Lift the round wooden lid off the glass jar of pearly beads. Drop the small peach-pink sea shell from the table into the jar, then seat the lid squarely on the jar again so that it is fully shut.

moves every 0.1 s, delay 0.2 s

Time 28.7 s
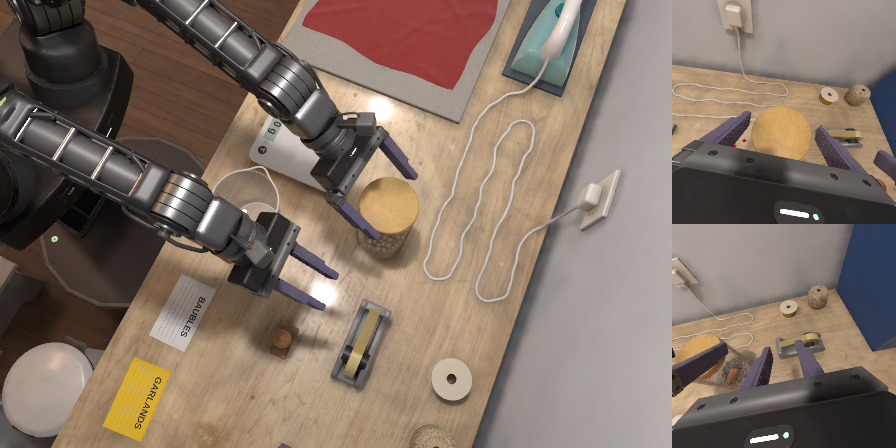C573 R498704286566569471460500408040e376641336 L526706321559571462446500416110e417646395

hold
hold
hold
hold
hold
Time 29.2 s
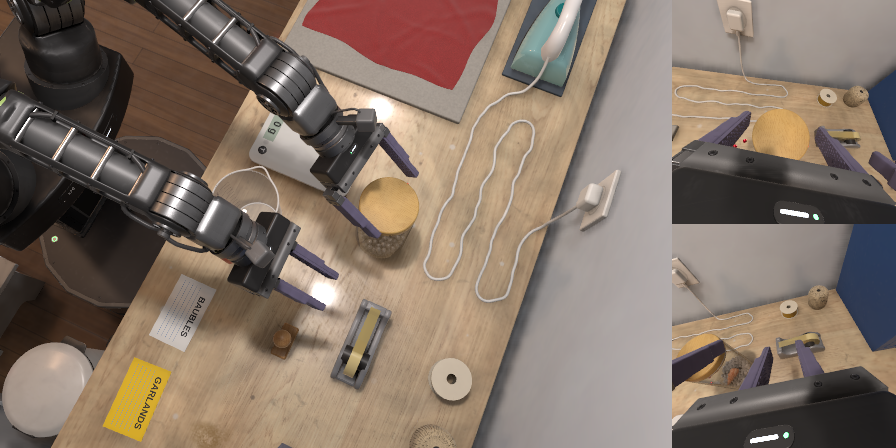C573 R498704286566569471460500408040e376641336 L526705321559571462446500416110e416646395

hold
hold
hold
hold
hold
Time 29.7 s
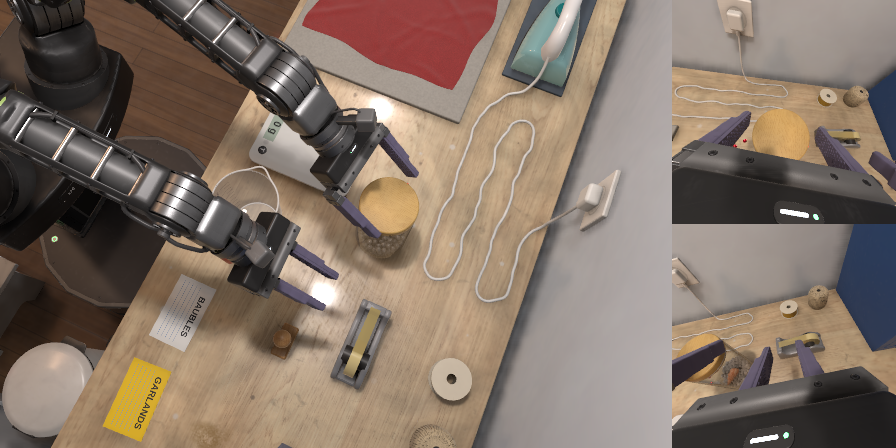C573 R498704286566569471460500408040e376641336 L526705321559571462446500416110e416646395

L499498500500500500460
L499498500500500500460
L499499500500500500460
hold
L498499500500500500460
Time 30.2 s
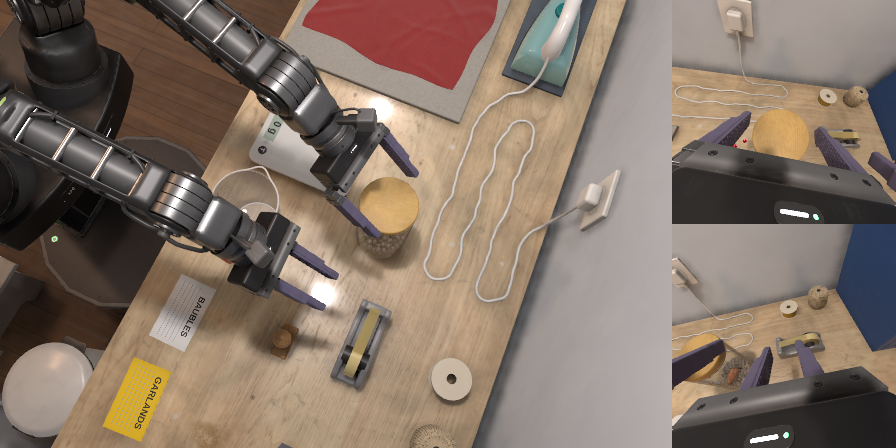C573 R498704286566569471460500408040e376641336 L526704321559571462446500416108e417646395

L498499501500500500467
L499499501
hold
hold
hold
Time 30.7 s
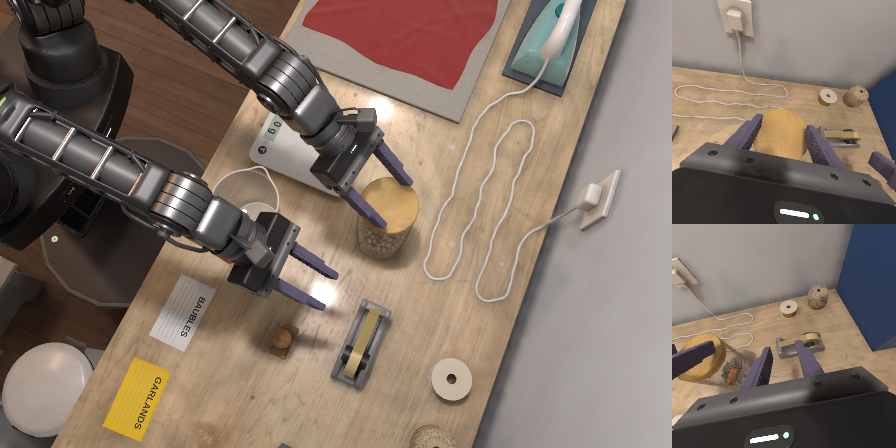C573 R498704286566569471460500408040e376641336 L526705321559571462446500416066e417646395

L499500500
L499503500
L498507501
L498511501501500501500
L498515501501500502500
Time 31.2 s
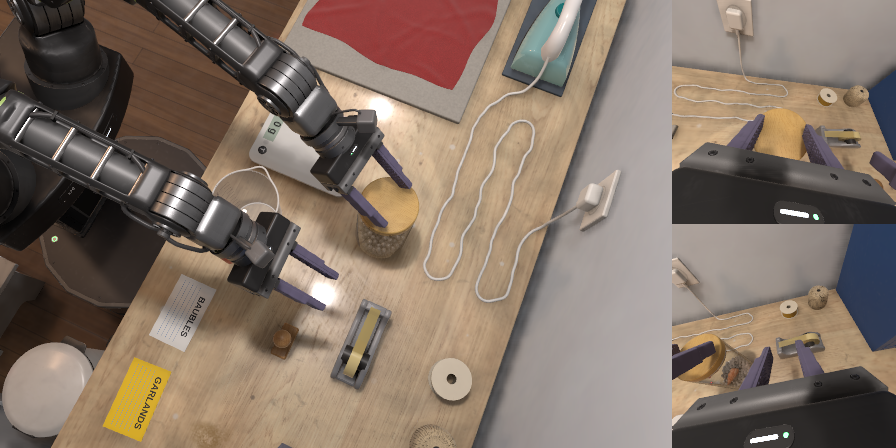C573 R498704286566569471460500408040e376641336 L526706321559571462446500416066e417646395

L498522501502500504500
L498525501
L498525501503500504500
L498521501
L498513501501500503500
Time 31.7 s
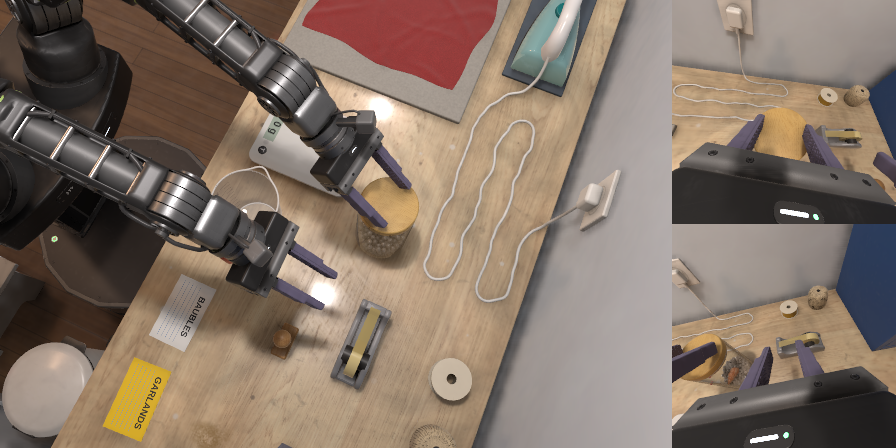C573 R498704286566569471460500408040e376641336 L526706321560571462446500416066e417646395

L498503501500500501500
L499492501500500500500
L499486500
L498487500
hold
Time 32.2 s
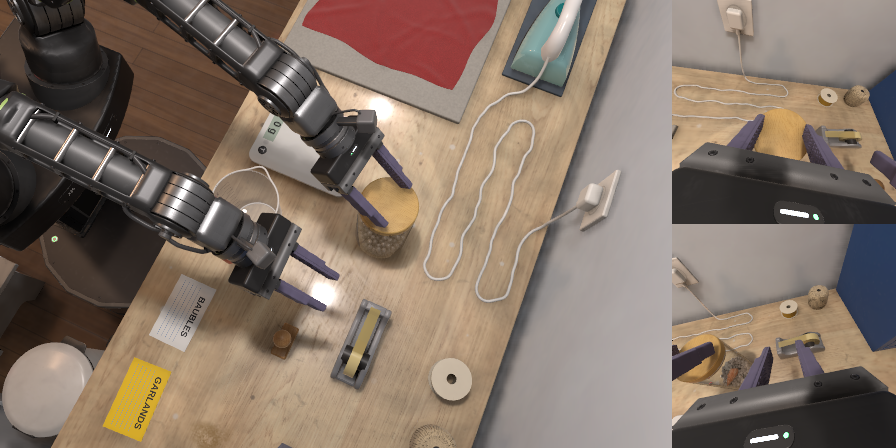C573 R499705285566569471460500408040e376641336 L526704321560571462446500416066e417646395

hold
hold
hold
hold
hold
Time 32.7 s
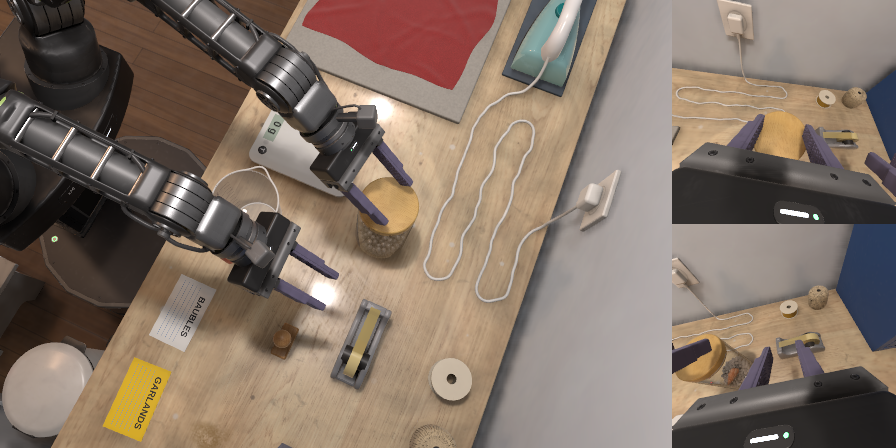C573 R499704286566569471460500408040e376641336 L526703321559571462446500416066e416645396

hold
hold
hold
hold
hold
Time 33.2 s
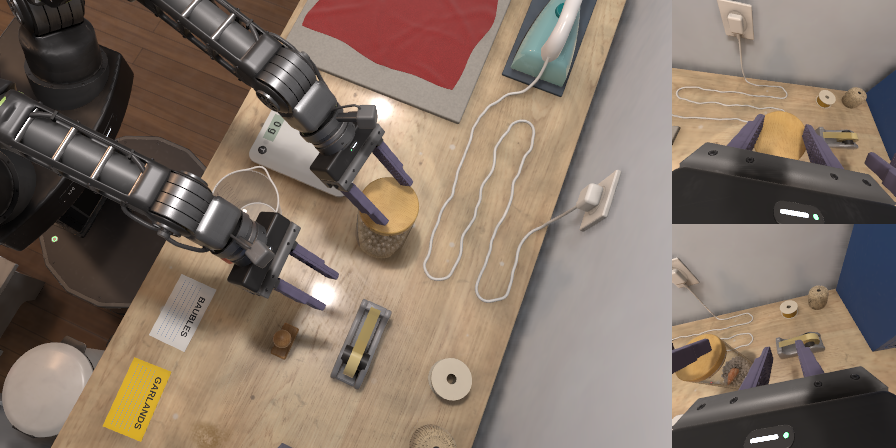C573 R498704286566569471460500408040e376641336 L526703321559571462446500416066e416645396

L493494504500500500540
L487488508500500500540
L482483510500500500540
L479481512500500500538
L478480513
